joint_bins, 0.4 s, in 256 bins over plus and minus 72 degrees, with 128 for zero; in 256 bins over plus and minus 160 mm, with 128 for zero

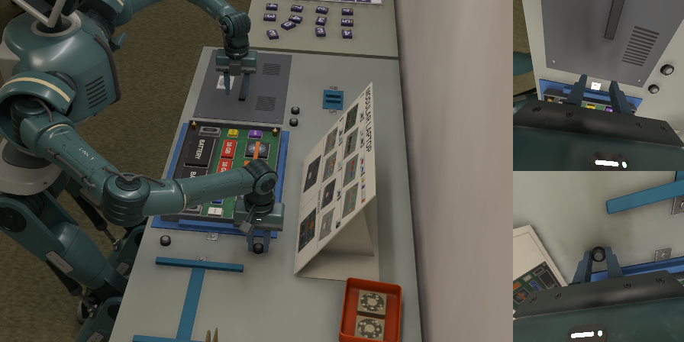R joints 83 41 -96 79 -94 79 -51, 537 -245 9, 1 -1 -100, -100 -1 -1, 24. L joints 85 64 -87 115 -93 89 -38, 411 281 79, 1 0 -100, 100 2 1, 42. Torso joints 337. Base. Camera 658 -1420 1220, -8 76 -64, 99 12 2

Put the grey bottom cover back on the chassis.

128 128 128 128 128 128 128 50 125 147 131 118 129 127 100 96 128 128 128 128
